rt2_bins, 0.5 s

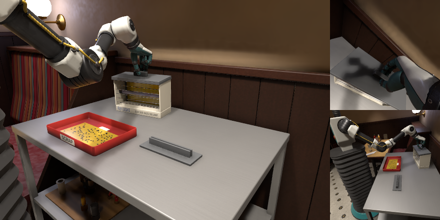R 614 -459 191, 6 -4 -100, 83 -55 7, 12, tips 15 33 124, 23 60 125, 6 60 125, -10 43 56, -22 41 51. Base. Camera -442 -493 367, 94 -6 -32, -7 -100 -2

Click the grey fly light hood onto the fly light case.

0 134 125 125 134 138 128 255 128 128 128 128 128 128 128 128 128 128 128 128 128 128 128 128 128 128
